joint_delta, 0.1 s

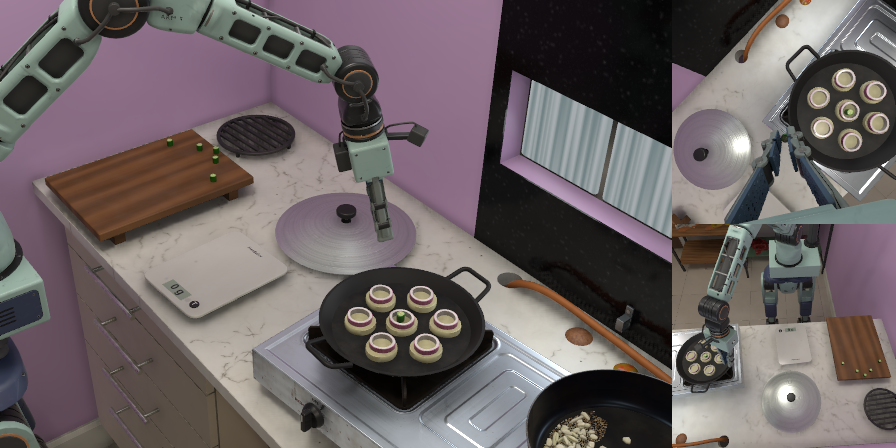R joints 24 40 -2 79 1 50 3, 604 -275 212, 18 -9 -98, -49 -87 -1, 13. Torso joints 445. Base. Camera -231 -1235 1101, 50 65 -57, 80 -60 2

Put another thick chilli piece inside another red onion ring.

R537537490433510528490499 B500500500
